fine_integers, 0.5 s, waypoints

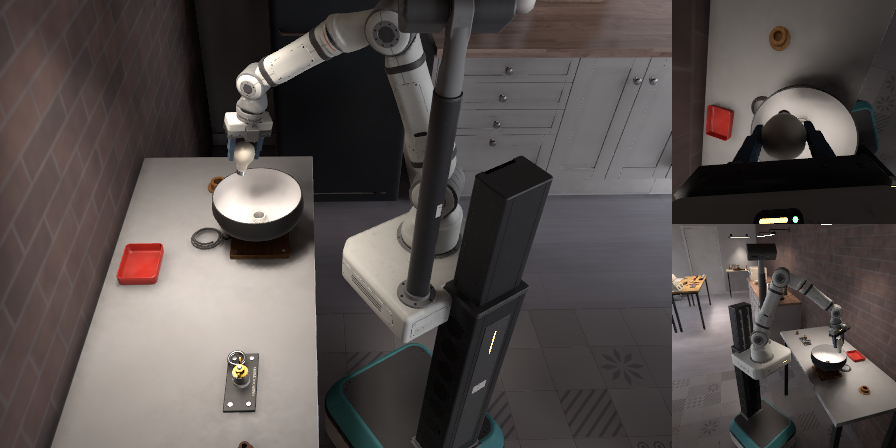R 459 313 256, 16 14 -98, -20 -97 -17, 57. Base. Camera -765 840 1191, 62 -42 -67, -54 -84 2
45873,31268,25583,-29607,3156,-2154,5651,0,0,0

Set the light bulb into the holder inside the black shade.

40225,31109,18531,-30842,-5509,-63,5259,-2,0,-2
